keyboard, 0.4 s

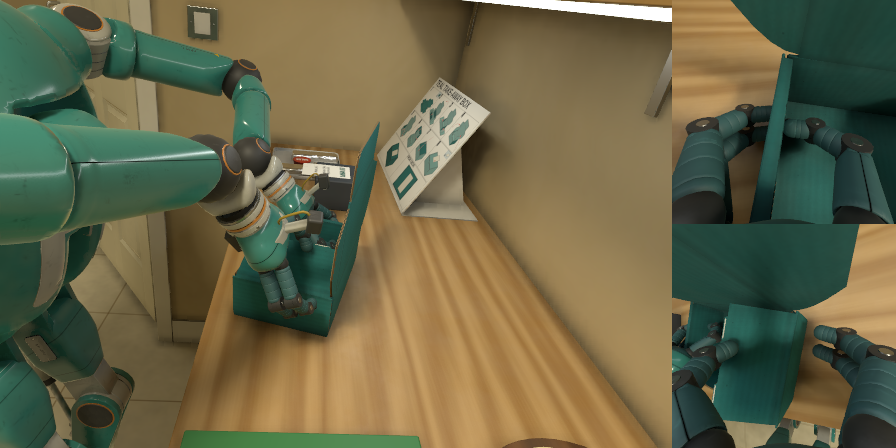R -1 370 531, 50 80 35, 2 39 -92, 79, tips 0 -57 135, 12 39 140, -12 39 140. L 54 441 753, 74 66 -10, -12 -1 -99, 5, tips 0 7 126, 12 -14 132, -12 -15 132. Base. Camera 466, 5 46 89, 99 -11 0

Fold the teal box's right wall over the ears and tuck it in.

R> d6 f14 w21 i2 q1 j1 x16 thumb 0 15 -1 L> x5 thumb 0 -1 -1 index 0 -1 1
